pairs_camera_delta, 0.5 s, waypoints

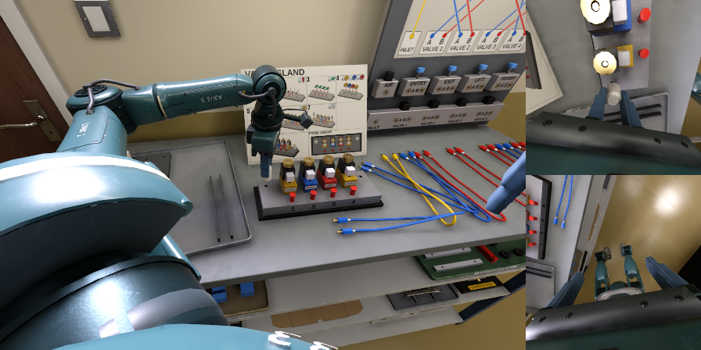R 264 50 174, 0 77 64, 70 46 -55, 110. L 9 -16 567, 0 76 65, -21 63 -75, 24. Base. Head 46 40. Camera 1355, 0 -77 -64

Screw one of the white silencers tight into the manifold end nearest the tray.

R: position x=+0 y=+0 z=+0 | L: position x=-1 y=+11 z=+11 rotation rx=+0.1 ry=+0.3 rz=+0.0 grip=-24 | base forward=+0 left=+0 turn_left=+0.0 | head pan=-0.1 tilt=+0.0
